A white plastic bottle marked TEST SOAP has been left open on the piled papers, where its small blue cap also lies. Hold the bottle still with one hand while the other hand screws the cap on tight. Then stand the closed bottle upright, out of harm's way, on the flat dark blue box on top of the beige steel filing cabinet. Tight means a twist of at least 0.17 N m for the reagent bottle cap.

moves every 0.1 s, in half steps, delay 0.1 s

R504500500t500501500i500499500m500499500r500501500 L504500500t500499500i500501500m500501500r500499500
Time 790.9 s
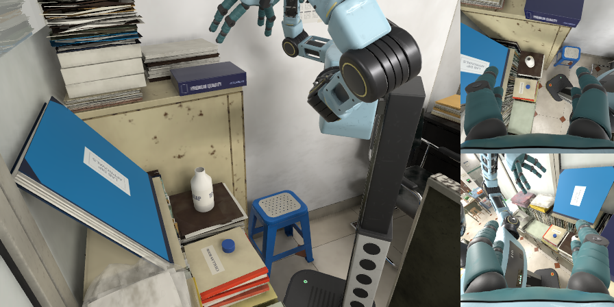C530 R538518515467538414415528545112t519434631i519566631m481566631r481434631e569565593 L506526441471583548587502549112t519566631i519434631m481434631r481566631e558533372

R501508498t500505500i500495500m500495500r500505500 L499508497497500501500t500488500i500512500m500512500r500488500
R496520494503502499500 L492522494494498504500i500512500m500512500r500488500
R488544483506502496500t500504500i500496500m500496500r500504500 L478550489486496506500t500489500i500511500m500511500r500489500
R479572474511504496500t500504500i500496500m500496500r500504500 L462582481477492511500t500489500i500511500m500511500r500489500
R471600463512504495500t500504500i500496500m500496500r500504500 L450610475469492514500t500489500i500511500m500511500r500489500e493534483
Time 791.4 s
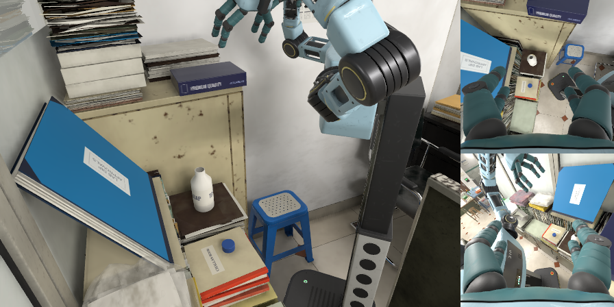C530 R537522513467540415416528546105t519440631i519561631m481561631r481439631e569567593 L503531440469584544586506550090t519553631i519446631m481446631r481554631e557534371

R467618459514506494500t500501500i500499500m500499500r500501500 L439630470462492515500t500489500i500511500m500511500r500489500e493534483
R466628456512506493500t500507501i500488502m500488502r500512502 L437642469460494514500t500489500i500511500m500511500r500489500e494530486
R467630455512506495500t500501500i500499500m500499500r500501500 L441648471459494511500t500489500i500511500m500511500r500489500
R467632455509504495500t500507501i500489502m500489502r500511502 L446652473463494506500t500496500i500511500m500511500r500489500
R468632455508504497500t500499499i500502499m500502499r500498499 L452656476468490502500t500495500i500505500m500505500r500495500
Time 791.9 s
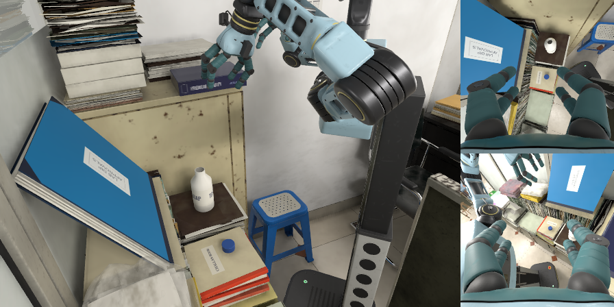C530 R530545505465548419419528552091t519445632i519553632m481553632r481447632e570576593 L491556434460589522583524551057t519535631i519462632m481462632r481538632e555541368

R468634457505504498500t500505500i500493500m500493500r500507500 L456658476476482495500t500499500i500500499m500500499r500500499
R468634457503504499500t500496499i500505498m500505498r500495498 L464660478485472490500t500493499i500508499m500508499r500492499e488486507
R465634458500506500500 L470664479498456486500t500499500i500502500m500502500r500498500
R465634458496506500500i500506499m500506499r500494499 L480666481508440484500t500494499i500510499m500510499r500490499
R465634458494506504500 L488664483519420480500t500501500i500499500m500499500r500501500
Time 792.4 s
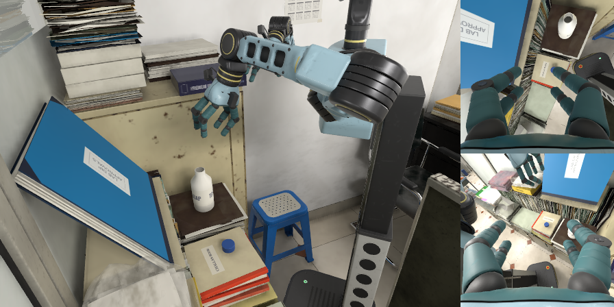C530 R522571497464550422421528554093t519445631i519554631m481554631r481446631e572589591 L482587429464593505575526561045t519531631i519469631m481469631r481531631e553541368

R464634460491508505500 L496662485526404479500
R460636463490510506500 L504654488530392479500
R457636465489510508500 L509644491530384479500
R452636470489512513500 L513630491530378479500t500501500
R450634475488514514500 L515620492528376480500
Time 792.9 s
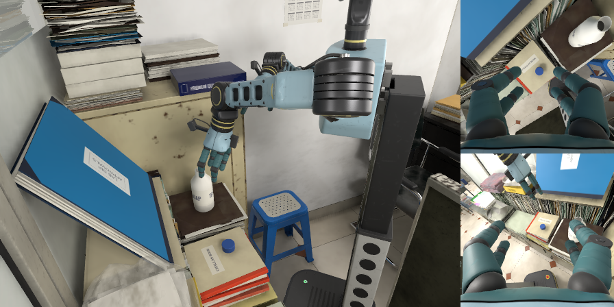C530 R513599488458543420423529557096t519444631i519556631m481556631r481444631e580607586 L482620427477597502516502599047t519532631i519469631m481469631r481531631e542542370

R445634480488516519500 L517612493525376481500
R443636485489518522500 L518604495522376482500
R441636489490520524500 L518600495520376483500
R439636492494524526500 L520596496517374484500
R438634499495526529500 L520594496512374484500
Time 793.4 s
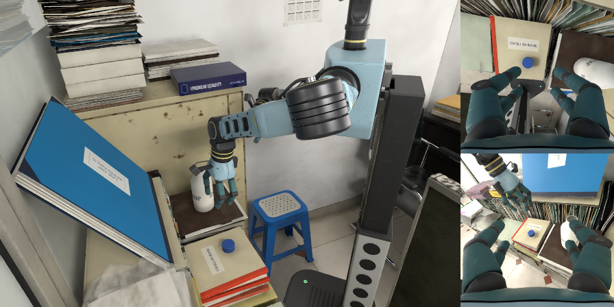C530 R502621485446532422425524562096t519444631i519556631m481556631r481444631e586617580 L484638425487599502445491583047t519532631i519468631m481468631r481532631e535549370

R437634502498528530500 L520590496510374485500
R437634507500530531500 L517588497507374486500
R437634509504530533500 L517586497504374487500
R443622512506530529500 L514580498504382488500
R453606515509526527500 L514572498500394491500
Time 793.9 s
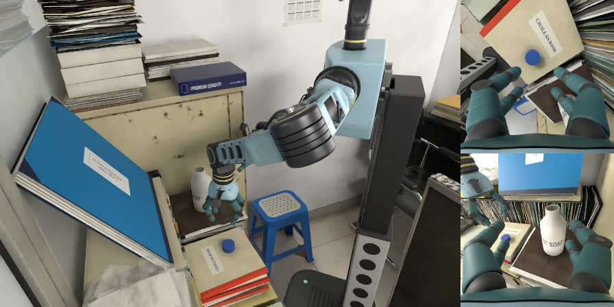C530 R488648485427517434435510575096t519444631i519556631m481556631r481444631e589627567 L487658424497600501400497506047t519532631i519468631m481468631r481532631e528564370

R464582514508522520500 L512556499499414493500
R476560513508516515500 L511542501500438496500
R487536509 L508524502499460497500
hold
hold
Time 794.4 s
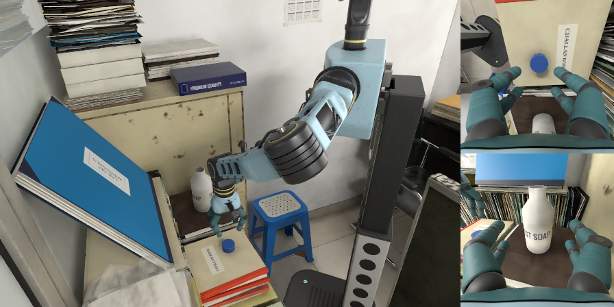C530 R483660487419512442442500581096t519444631i519556631m481556631r481444631e588629560 L489666424500600500406500465047t519532631i519468631m481468631r481532631e526571371

hold
hold
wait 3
R504498502 L505498503
hold
hold
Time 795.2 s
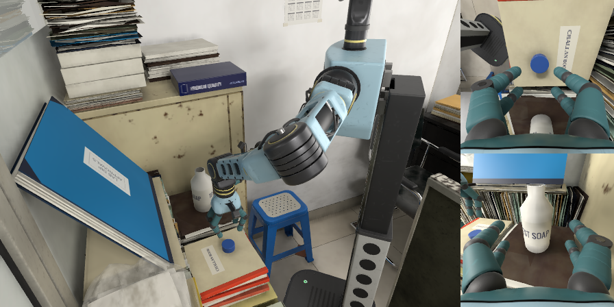C530 R483660487419512443442500582096t519444631i519556631m481556631r481444631e588630559 L489666424500600500407500464047t519532631i519468631m481468631r481532631e526571371

L504498500
R504498502
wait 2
R490502493498500504500 L501512498
R478506482497500505500 L500526496
R461510470495500506500 L499544493
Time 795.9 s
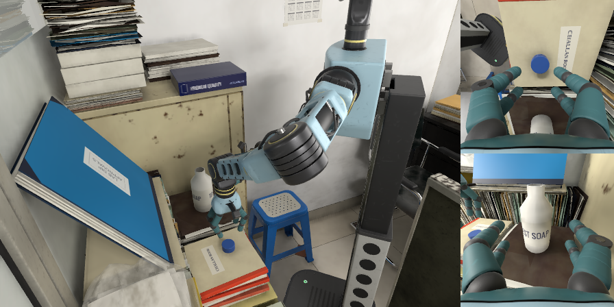C530 R482660487419512443442500582096t519444631i519556631m481556631r481444631e588630559 L489667424500600500407500464047t519532631i519468631m481468631r481532631e526571371

R450510462 L498556490
R445510457497500505500 L499560493
R447508458 L501560494
R453504464 L504552497501500503500
R460502472 L504544500
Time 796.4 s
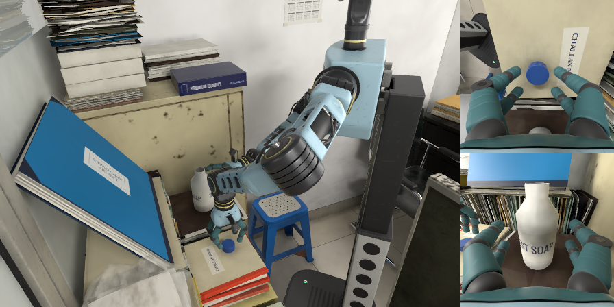C530 R472662479419507442442500582096t519444631i519556631m481556631r481444631e576626551 L488678422501600500407501464047t519532631i519468631m481468631r481532631e526578372

R470500479 L504532502
R480500486500502500500 L504522502
hold
R497498496
R501498498500500500500
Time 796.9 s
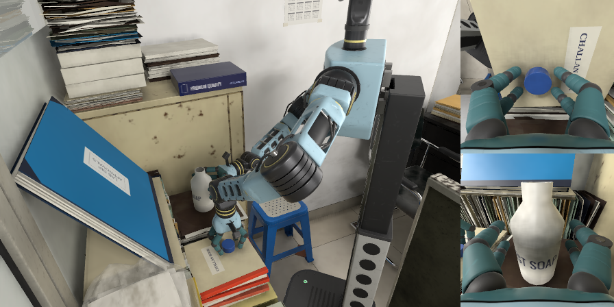C530 R467663475418507443443500582096t519444631i519556631m481556631r481444631e569623544 L488683422500600500407500464047t519532631i519468631m481468631r481532631e526582373

L502500501
hold
hold
Rt500505500i500496500m500496500r500504500 Lt500495500i500505500m500505500r500495500
hold
Rt500505500i500496500m500496500r500504500 Lt500495500i500505500m500505500r500495500
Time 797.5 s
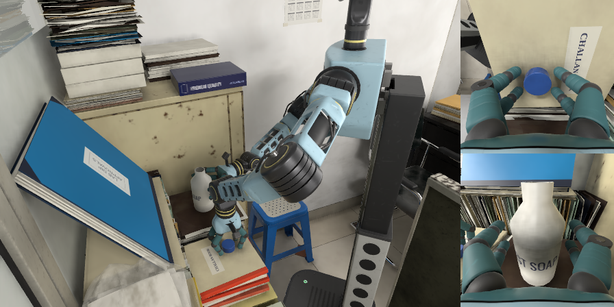C530 R467663475418507443443500582094t519445631i519555631m481555631r481445631e569623543 L488684422500600500407500464046t519531631i519469631m481469631r481531631e526583373

Rt500505500i500496500m500496500r500504500 Lt500495500i500505500m500505500r500495500
Rt500505500i500496500m500496500r500504500 Lt500495500i500505500m500505500r500495500
Rt500505500i500496500m500496500r500504500 Lt500495500i500505500m500505500r500495500
Rt500505500i500496500m500496500r500504500 Lt500495500i500505500m500505500r500495500
Rt500505500i500496500m500496500r500505500 Lt500495500i500505500m500505500r500495500
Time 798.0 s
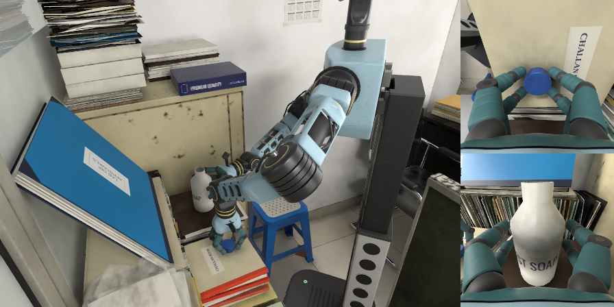C530 R467663475418507443443500582079t519454631i519549631m481549631r481451631e569623543 L488683422500600500407500464028t519522631i519477631m481477631r481523631e526583373

Rt500505500i500495500m500495500 Lt500495500i500505500m500505500r500495500
Rt500501500i500495500m500495500r500505500 Lt500501500i500500501m500500501r500495500
Ri500501500m500495500r500505500 Lt500493497i500511496m500511496r500489496
Ri500501500m500501500 Lt500485494i500523490m500523490r500478491
Rt500506500i500492500m500493500r500507500 Lt500484494i500525489m500525489r500478490
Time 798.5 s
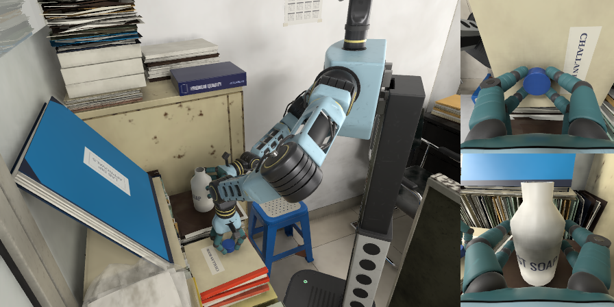C530 R467663475418507443443500582073t519456631i519546631m481545631r481456631e569623543 L488683422500600500407500464023t519519631i519480631m481479632r481519631e526583373

Rt500515499i500477498m500479498r500520498 Lt500487495i500522491m500522491r500480491
Rt500523497i500465494m500465494r500533494
Rt500524496i500464493m500463493r500535493 L504498502
Rm500464493 L504496502
L501486503498498499500
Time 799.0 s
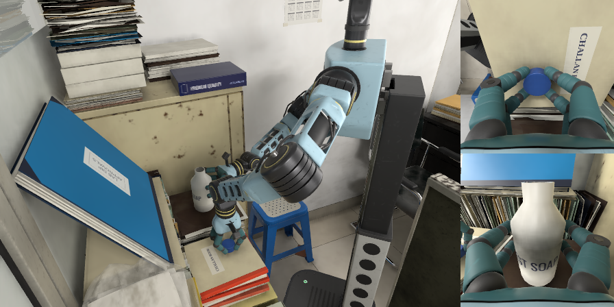C530 R467663475418507443443500582068t519459631i519544631m481543631r481458631e569623543 L488684422500600500407500464019t519517630i519482630m481482630r481518631e526583373

Ri500464493 L499472506498494499500
L493444514496486498500
L486416524496478498500
L476394544496468498500
L467380562500460500500t499485494i500524489m500524489r500477489
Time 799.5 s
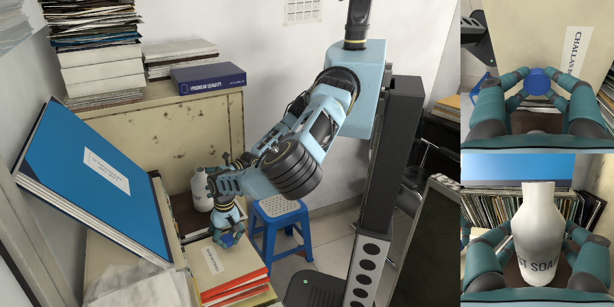C530 R467663475418507443443500582068t519459631i519544631m481543631r481459631e569623543 L487677424500600499409500459019t519517630i519482630m481482630r481518631e525580373

L462376577502452501500t499483493i500527487m500527487r500474487
L458376586502446501500t499482492i500530485m500530485r500471485
L458380595502442501500
L456386603502440501500
L455394614502436501500
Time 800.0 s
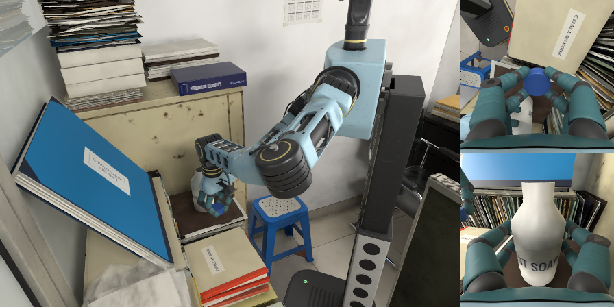C530 R467663475418507443443500582068t519459631i519544631m481543631r481459631e569623543 L480654437500600499426500433019t519517630i519482630m481482630r481517630e521583376

L454406620502434501500
L455426627502432501500
L457448628502434501500
L462474617500442500500
L471492599499452502500
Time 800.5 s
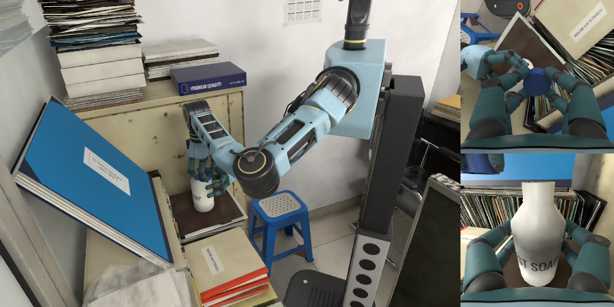C530 R467663475418507443443500582068t519459631i519544631m481543631r481459631e569623543 L469637462501600501464501407019t519517630i519482630m481482630r481517630e507598400

L482504573499466502500
L490508551499478502500
L497506530499488502500
hold
L501500507
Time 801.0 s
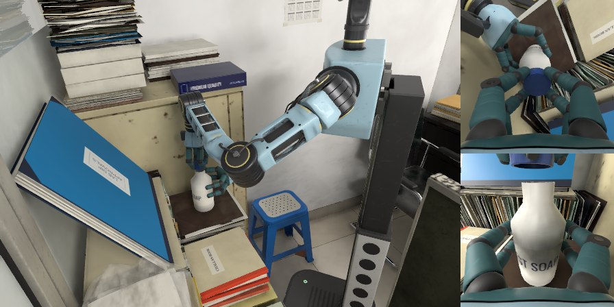C530 R467663475418507443443500582068t519459631i519544631m481543631r481459631e569623543 L465638473501600500483500401019t519517630i519482630m481482630r481517630e503600410

hold
hold
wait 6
L504500502
L501506503
L501510503
